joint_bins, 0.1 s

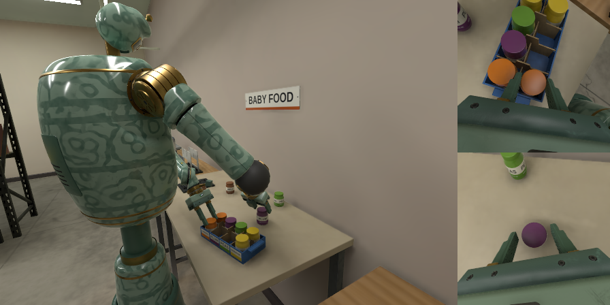R joints 29 36 -64 87 28 -59 -105, 480 -210 923, 57 4 -82, 6 -100 -1, 64. L joints 53 12 -112 91 47 -37 -154, 265 -97 924, 3 -57 -82, -100 -6 0, 46. Torso joints 549. Base. Camera -264 -731 1388, 71 68 -21, 68 -73 -5

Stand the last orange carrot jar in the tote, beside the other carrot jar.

128 128 128 127 128 129 128 55 128 128 128 127 128 129 127 129 128 128 128 128
